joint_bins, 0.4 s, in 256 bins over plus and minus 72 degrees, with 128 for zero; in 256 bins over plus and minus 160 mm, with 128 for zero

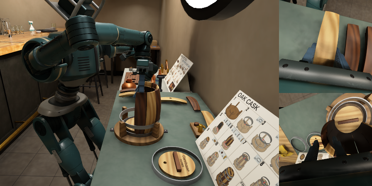R joints 116 18 -102 100 -75 95 -125, 423 -66 248, 10 -24 -96, -38 89 -26, 39. L joints 26 82 -48 123 98 -90 58, 228 322 51, -45 -20 -87, -38 93 -2, 49. Torso joints 380. Base. Camera 705 -790 531, -35 87 -36, 92 38 4

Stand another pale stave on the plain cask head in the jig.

130 126 132 110 146 128 159 106 146 120 143 136 133 115 110 93 128 128 128 128
